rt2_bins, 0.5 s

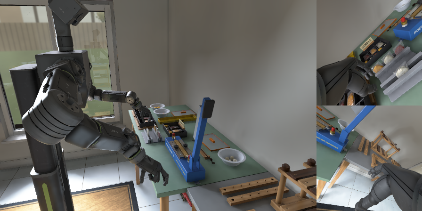R 344 -358 142, 0 0 -100, 94 -34 0, 74, tips 13 -4 105, 20 83 106, 6 83 105, -9 34 55, -18 33 50. L 450 334 97, 0 0 -100, -100 0 0, 20, tips 13 -23 104, 20 -56 105, 5 -55 105, -8 -34 56, -18 -33 50. Base. Camera 218 -972 652, 23 92 -32, 97 -25 -2

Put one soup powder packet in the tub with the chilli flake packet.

0 128 128 128 128 128 128 19 128 128 128 128 128 128 128 128 128 128 128 128 128 128 128 124 102 129 128 128 128 192 128 128 128 128 128 128 128 128 128 128 128 128 128 128 128 128 128 128
